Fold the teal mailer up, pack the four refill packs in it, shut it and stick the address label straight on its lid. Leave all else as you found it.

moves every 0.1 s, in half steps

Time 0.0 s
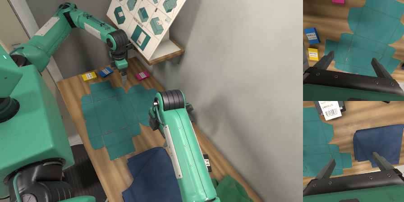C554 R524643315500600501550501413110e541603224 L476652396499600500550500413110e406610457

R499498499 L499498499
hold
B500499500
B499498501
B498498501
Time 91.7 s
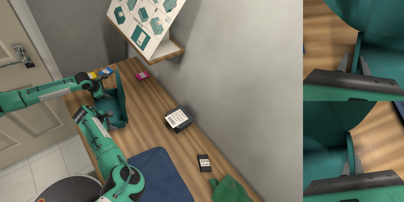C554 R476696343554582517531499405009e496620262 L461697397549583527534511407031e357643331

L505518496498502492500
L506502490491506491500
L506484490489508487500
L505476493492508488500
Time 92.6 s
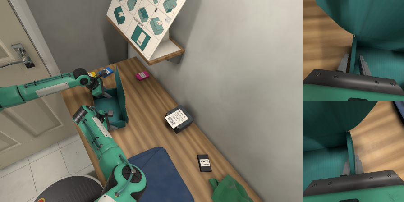C554 R476696343554582517532499405009e496620262 L462694395555582517528501404030e354641334

hold
L498500501
L499500503
hold
hold
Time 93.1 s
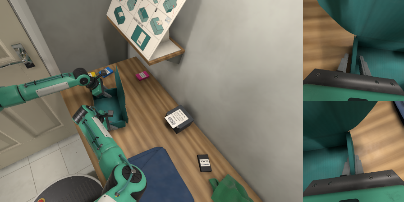C554 R476696343554582517532499405009e496620262 L462694395555582517528501404030e354641335

hold
R502508495 L476462496499500503505
R501502493499502494500 L454424496495500507517
R505502482499500494500 L450410516487500515500
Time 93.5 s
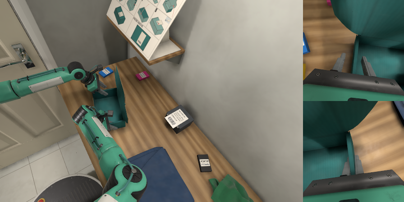C554 R476696343555582517531499405009e496620262 L455684396551585514528499404047e348639336

R512502470500498496500 L456416537483500524523e504464567
R524502453498494496500 L462422559482498531500
R532502442500490496500e551498464 L469436564484498532500
R535502434500488496500e557494457 L480460541492500520500
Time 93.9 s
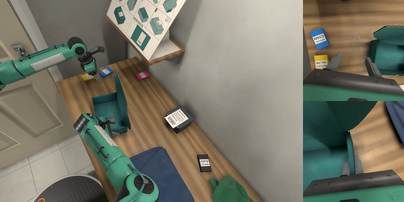C554 R480696333553582520536499407009e505620255 L448669408533594504530494405070e352630353

R535502430500490496500e552496452 L490486512
R533502431499490494500e550496451
R530502439499490494500e543496457 L498496496500500500500
R525502450500492496500e533496466
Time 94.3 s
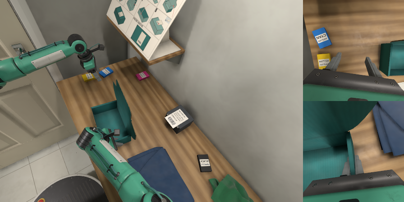C554 R486696320552582524543499410009e517619244 L447668408532595503529493405070e352628354

R520504464e522496476
R512504479500498496500
hold
hold
R504502494500498496500
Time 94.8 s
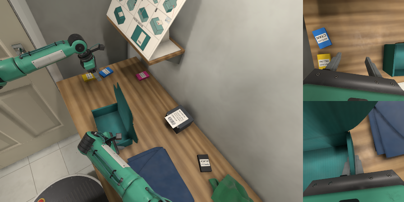C554 R488696317552582524544499410009e520619241 L447668409532595503529493405070e352628355

hold
L502498495
hold
L502498495
hold
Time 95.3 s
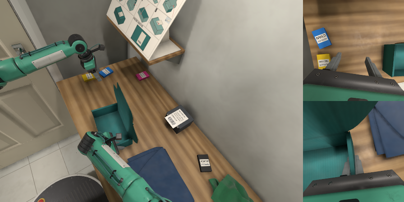C554 R488696317552582524544499410009e520619241 L447668408532595503529493405070e353628354

hold
hold
Re492512493
R503502496e481534469
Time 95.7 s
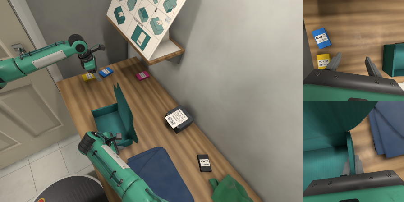C554 R488696317552582524544499410009e520619240 L447668408532595503529493405070e353628354

Re469552455
Re458556451
Re454554451
Re449552454
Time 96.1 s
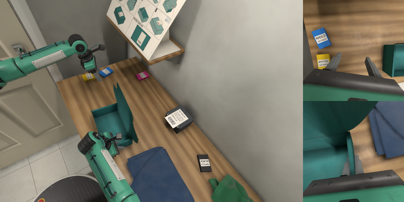C554 R488696317551582524544499410009e512631229 L447668408532595503529493405070e353628354

R501502497e446550457
Re441546460
Re435544463
Re438538468
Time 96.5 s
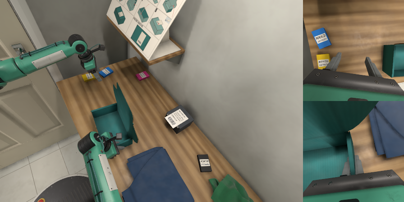C554 R488696317551582524544499410009e500641220 L447668408532595503529493405070e353628354

hold
Re484506494
R503502496
hold
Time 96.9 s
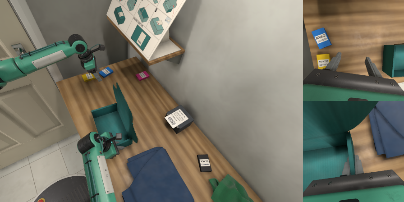C554 R488696317551582524544499410009e495643217 L447668408532595503529493405070e353628354

hold
R503502496500500496525
hold
hold
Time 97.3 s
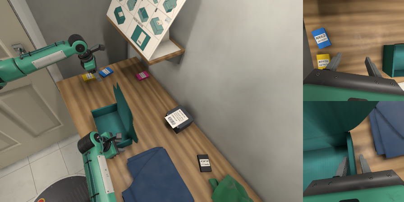C554 R488696317551582524544498410034e495643217 L447668408532595503529493405070e353628354

R503502496502500495500
R495492494
R477462485
R464426477503500496505
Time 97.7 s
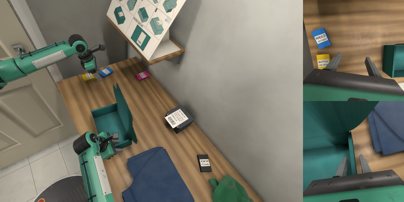C554 R485690315552582524545498411034e494644216 L447668408532595503529493405070e353628354

R476398474e512496497
R497396462499500498533e527490491
R525422432e540490454
R547454404500496500540e554484414
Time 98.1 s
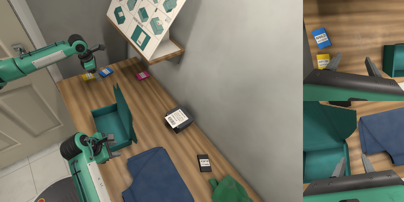C554 R486672303553581525545498411057e499643211 L447668408532595503529493405070e353628354

R555476389498484501530e568472384
R563488392496474502500e579454375
R579496415493466503500e587432382
R597498448493460503500e590416401
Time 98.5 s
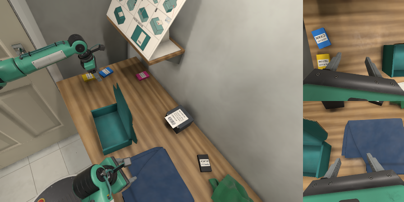C554 R501670283545583533564496423076e516633185 L447668408532595503529493405070e353628354

R613500485493460503500e583412433
R619500511494462505500e573418462
R622498523494464505500e564424480
R620500524495464503500e556430491
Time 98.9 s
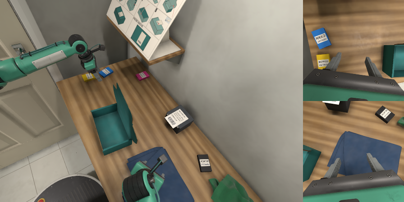C554 R528670286531586540584495446076e532614174 L447668408532595503529493405070e353628354

R620498522495464503500
R619498520495462504500
R619498520495462504500
R619500520493464503500
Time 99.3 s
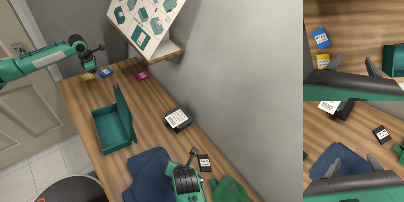C554 R555670291517589543596496472076e542601175 L447668408532595503529493405070e353628354

R620502522493464503500
R615510522495466503500
R610530520495468503500
R602552517496474502500
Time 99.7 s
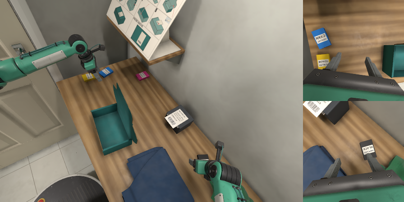C554 R581674296503590542600498496076e546597187 L447668408532595503529493405070e352628354

R593568517496480502500
R575570512496484502500
R539544508
R507516501499498498500
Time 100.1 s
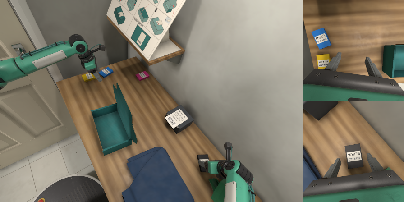C554 R594686300498591541600500505076e544602205 L447668408532595503529493405070e352628354

R496500495
hold
R496500497
hold
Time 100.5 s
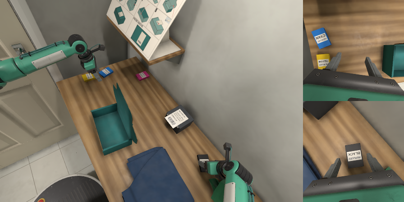C554 R594686299499591541600499505076e544602205 L447668408532595503529493405070e352628354

R496500500
hold
R496498497
hold
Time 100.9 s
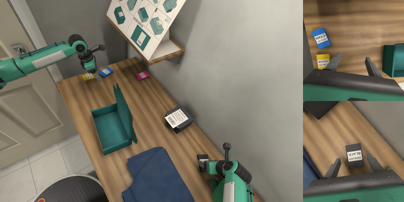C554 R594686299499591541600499505076e544602205 L447668408532595503529493405070e352628354

hold
R498502501
R502518504498500501500
R503538505496500502500
R500548504496502502500
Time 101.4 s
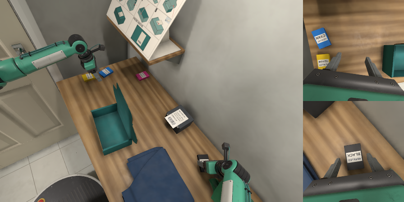C554 R594691300498592540600500506076e542604210 L447668408532595503529493405070e352628354

R498544501
R499526498
hold
hold
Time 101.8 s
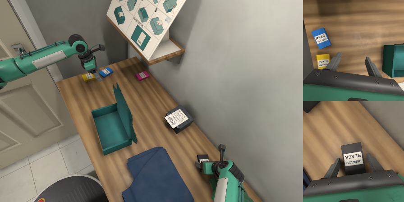C554 R594698301498592539600500505076e540607215 L447668408532595503529493405070e352628354

R498496496499500498496
hold
R497498499500500500496
R497498499500500500496
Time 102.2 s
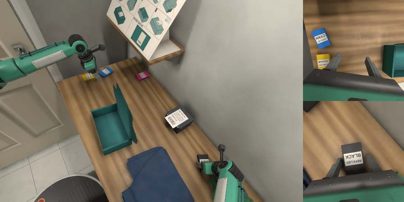C554 R594698300498592539600500505070e540607214 L447668408532595503529493405070e352628354

R499498498500500500496
R499496498500500500496
R497496499500500500496
R499498498500500500496
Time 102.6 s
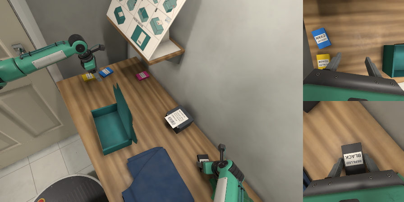C554 R594697301498592539600500505062e540607215 L447668408532595503529493405070e352628354

R498498496500500500496
R496498497500500500496
R498498496500500500496
R499498498500500500496
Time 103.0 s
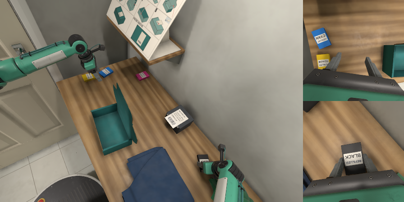C554 R594698300498592539600500505056e540607215 L447668408532595503529493405070e352628354

hold
R497496499500500500496
hold
hold
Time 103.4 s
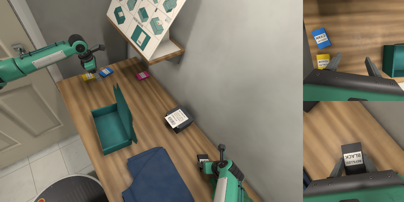C554 R594698300498592538600500505055e540607215 L447668408532595503529493405070e352628354

R499498498502500499506
hold
hold
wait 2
R498496496
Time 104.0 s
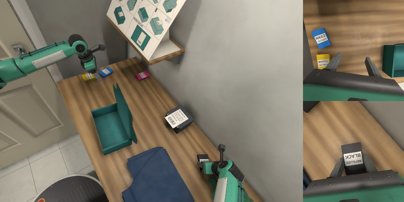C554 R594698300499592539600500505055e540607215 L447668408532595503529493405070e352628354

R500494496
R501494497
hold
hold
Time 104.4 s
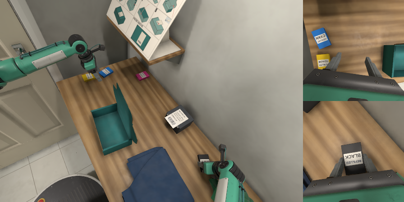C554 R595697300499592539600500505055e540607214 L447668408532595503529493405070e352628354

R487448495e523476464
R470400493500504500500e538454424
R447392483501508502500e535452412
R422404482501510502500
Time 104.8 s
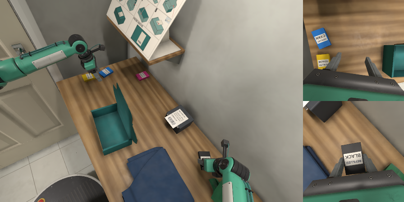C554 R587679298501592539600499500055e546599200 L447668408532595503529493405070e352628354

R403424478501514502500
R394444478501518502500
R386470475501522502500
R380488474501526502500
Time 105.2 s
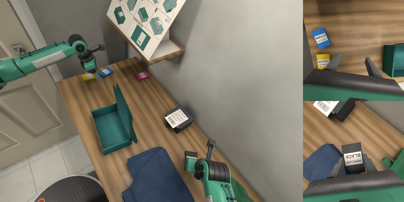C554 R563669294506592539599500485055e547595184 L447668408532595503529493405070e352629354

R376496474500528500500
R379498474500526500500
R379498474501526502500
R381498475501528502500e480532496
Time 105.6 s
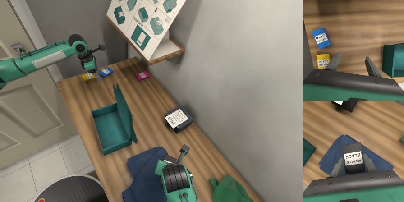C554 R537669288514592537594500465055e543600177 L447668408532595503529493405070e352629354

R379498475500528500500e478538506
R379498474500526500500e472548511
R380498478498528501500e466558521
R382498486498528501500e460564537
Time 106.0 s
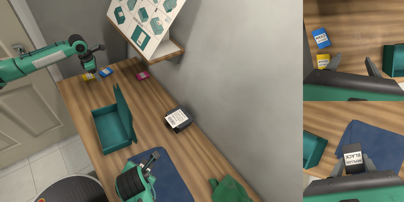C554 R510668283521592532584500446055e537610179 L447668408532595503529493405070e353628354

R392500519500530500500e455572568
R407500556502532499500e448576603
R427500587500530500500e443566625
R442498604500528500500e439550632
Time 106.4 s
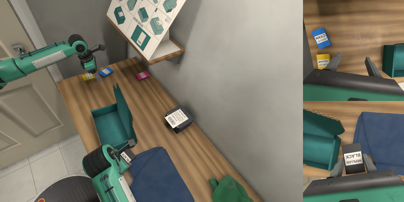C554 R491669297528592527569500428055e525626200 L447668408532595503529493405070e353629354

R448498608500526500500e438536628
R449498605502526499500e434526625 L498498496
R449496605502526499500e430516621
R450498607502526499500e425506616
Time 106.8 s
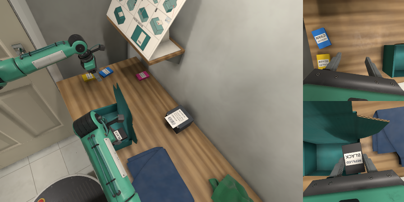C554 R480669322534592520553499415055e510632228 L447668408532595503529493405070e353628354

R450504607502522499500e423496611
R449514605503516501500e423488602
R450524602503508501500e426480594
R457530594e431476582
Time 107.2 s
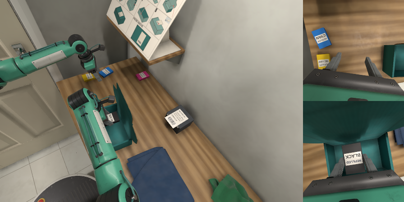C554 R469673345536592516543499410055e493630251 L447668408532595503529493405070e353628354

R474520557503500501500e457484550
hold
R503500496
hold
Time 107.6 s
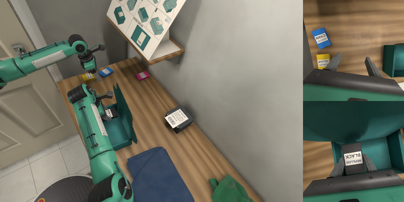C554 R467675350535592517543500410055e488628257 L447668408532595503529493405070e353629354

hold
R499500498
R499500498
R499502498
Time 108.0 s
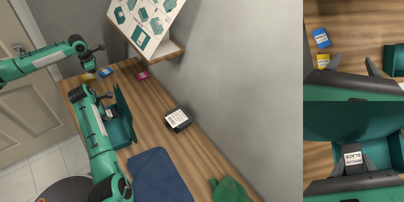C554 R466675350535592517543500410055e488628257 L447668408532595503529493405070e353629354

hold
R500498496
hold
hold
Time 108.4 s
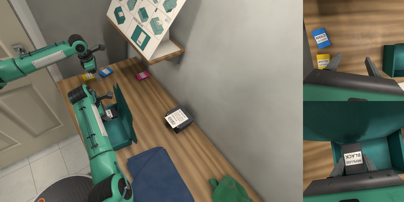C554 R466675350535592517543500410055e488628257 L447668408532595503529493405070e353629354

R499532494
R498566492
R498578492
R498574496e480506501
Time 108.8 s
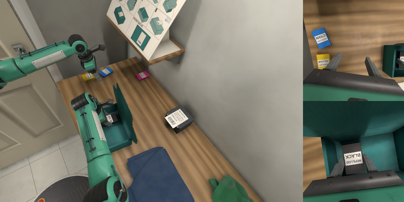C554 R466690349535592517543500410055e484631255 L447668408532595503529493405070e353629354

R499554498500500500500e490498507
R501532497500500500517e498494510
hold
R500500496
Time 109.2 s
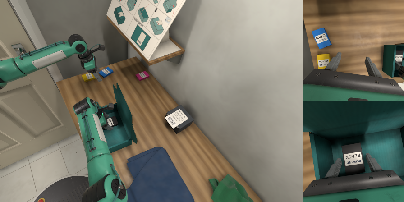C554 R466696350535592516543500410072e483630256 L447668408532595503529493405070e353628354

R498498496
hold
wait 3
R501496497
R501494497
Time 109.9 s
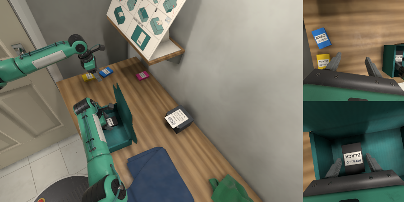C554 R466696349535592516543500410072e483631256 L447668408532595503529493405070e353628354

hold
hold
hold
R501458497 L462504532501498502505
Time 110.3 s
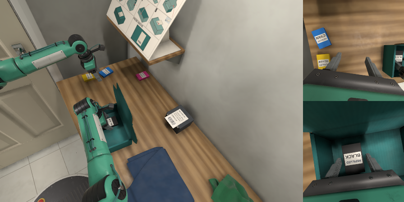C554 R466695349535592516543500410072e484631256 L446669409532595503529493405070e353628354

R499418498 L425514565500496504500
R499404498e527482509 L413528578500486509500
R502410490500498500493e532482507 L420546574501476515500
R517436458497482504500 L432568566502472519500
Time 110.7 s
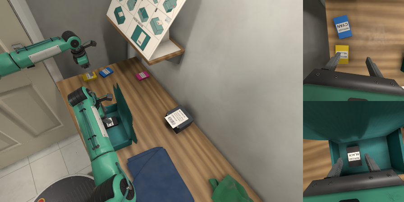C554 R466675348534592518545500411065e490628256 L428678426523597506542496409075e348624357

R532464424495466507493 L445578556502472519500
R539478407495460507500 L467550529502482513500
R538480404495460507493e586498416 L490514507
R536480405495460507500e585490414
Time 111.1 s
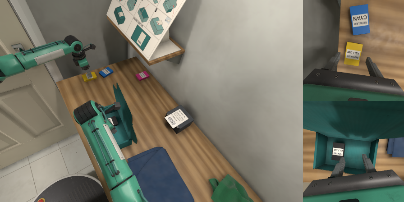C554 R475670328523594523570500428051e508629239 L423687432515599508551500414075e351625358

R534478406495458507493e580482412 L498498496
R536480405495458507500e575476408
R537480406495458509494e572470405
R539478410497456508500e567462405
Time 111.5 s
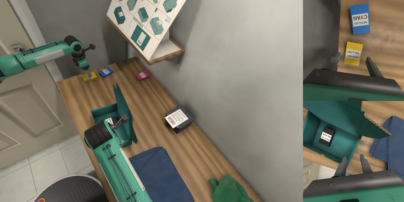C554 R483665309510596526589503454038e525624218 L423687432515599509551500414075e351625358

R539476416499452507500e564452407
R538474437506450504500e555448416
R535472463512448501500e548446430
R535470481515448499500
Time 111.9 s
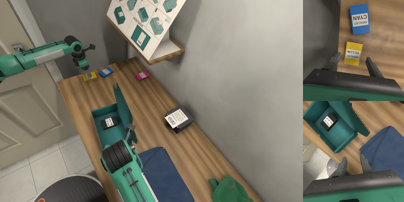C554 R491659297497594533599506492038e537613199 L423687432515599509551500414075e351625358

R536470491520448499500
R540472500522448500500
R545472509526452503500
R553472532529456506500
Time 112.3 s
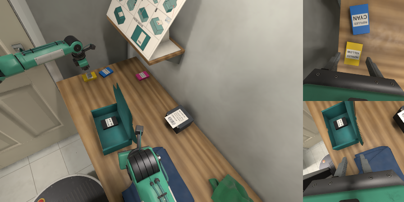C554 R501653299481587546595505530038e544602188 L423687432515599509551500414075e351625358

R559474547532464507500
R540482536522480505500
hold
hold
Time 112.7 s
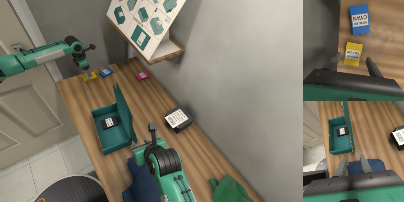C554 R508650305472580554590503543038e546598186 L423687432515599509551500414075e351625358

hold
hold
R501500497
hold
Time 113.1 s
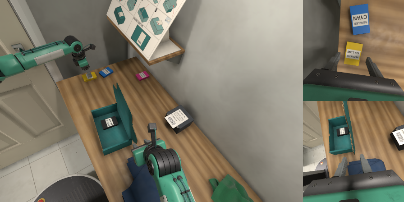C554 R507650305472580554590503543038e546598186 L423687432515599509551500414075e351625358

hold
L499496498
hold
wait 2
L496520497
